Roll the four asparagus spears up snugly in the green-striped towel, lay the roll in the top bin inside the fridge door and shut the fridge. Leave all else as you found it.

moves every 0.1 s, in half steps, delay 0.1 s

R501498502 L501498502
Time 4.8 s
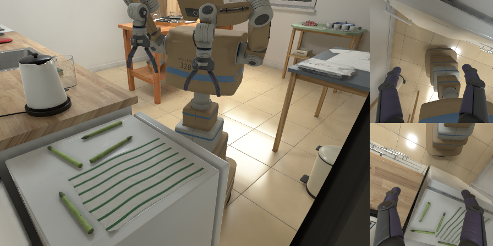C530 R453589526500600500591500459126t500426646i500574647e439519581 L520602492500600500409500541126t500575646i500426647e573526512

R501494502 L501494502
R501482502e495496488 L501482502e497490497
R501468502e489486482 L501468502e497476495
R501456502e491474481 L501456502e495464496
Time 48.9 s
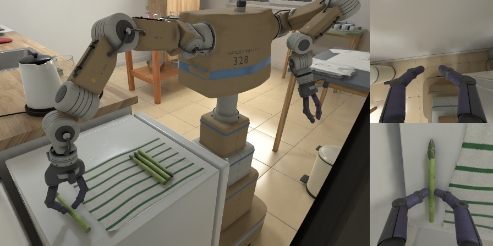C530 R426630363490599490568514572009t500487645i500513646e457529415 L633618466532587461423500436029t500523646i500477647e645517501

R540450549503500497500i500489495e510434522
R556474564505502497500
R569486576506502495500
R575492580506502495500
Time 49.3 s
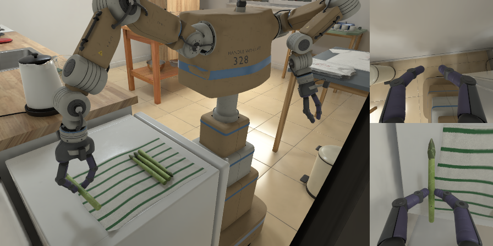C530 R434620372492599491569512572009t500487645i500513646e459514421 L633618466532587461423500436029t500523646i500477647e645517501

R577492581506502495500
R579492581506500493500
R577494581506500493500
R576494582506502495500e513470518
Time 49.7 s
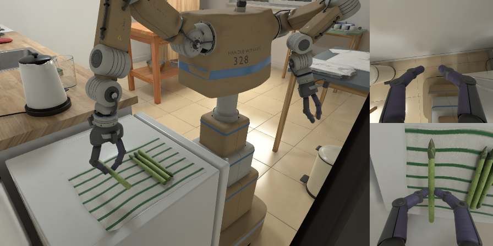C530 R450619389495600494570508571009t500487645i500513646e460504429 L633618466532587461423500436029t500523646i500477647e645517501

R574494582506502495500
R576494582506502493500
R571500573506502493500
R556514560
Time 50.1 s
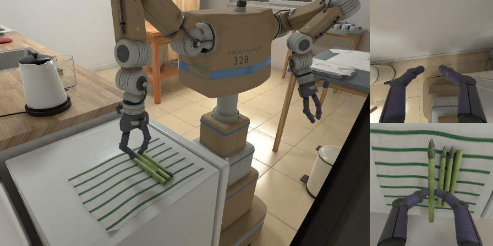C530 R467618406498600497571503570009t500487645i500513646e462498434 L633618466532587461423500436029t500523646i500477647e645517501

R534532539503500497500
R515548519
R505550506
R499540502
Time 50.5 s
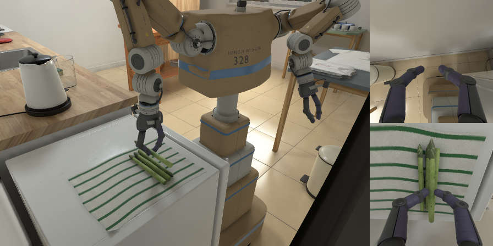C530 R475625415500600500572500570009t500487645i500513646e460502430 L633618466532587461423500436029t500523646i500477647e645517501

R501526502
hold
hold
R499496504
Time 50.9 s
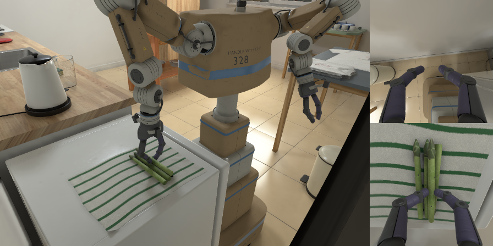C530 R475631414500600500572500570009t500487645i500513646e458509426 L633618466532587461423500436029t500523646i500477647e645517501

hold
Rt500504498i500495498 L499496502
Rt500499500i500499500 L499492502
R501484502t500498500i500502500
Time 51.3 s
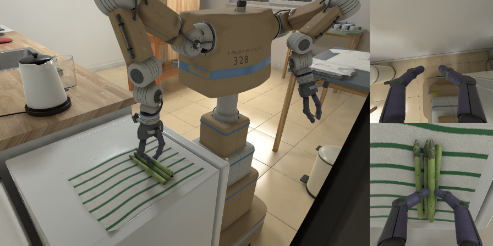C530 R475631414500600500571500570010t500487645i500513646e458509426 L633618466532587461423500436029t500523646i500477647e645517501

R501460504t500496500i500504500
R499438504t500496500e525444530
R499424502t500496500i500504500e526436545 L501496504
R529440494497494489500i500503501e494468548
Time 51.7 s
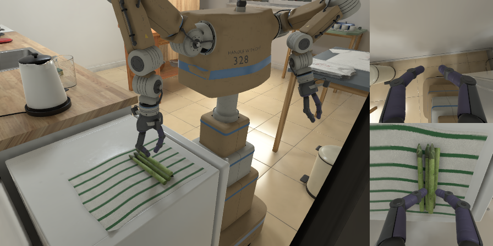C530 R475624414500600500572500570016t500483645i500516646e461502430 L633618466532587461423500436029t500523646i500477647e645517501

R576480481492484469500e461516526
R614506473488476455500
R629508473487472452500
R637498479484470454500
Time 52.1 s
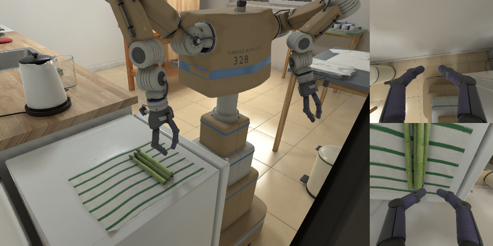C530 R493619410523597495561490579021t500481645i500519647e456501436 L633617466532587461423500436029t500523646i500477647e645516501

R641490489486468456500
R639484503487466459500
R640484513488462461500
R634484526489460466500
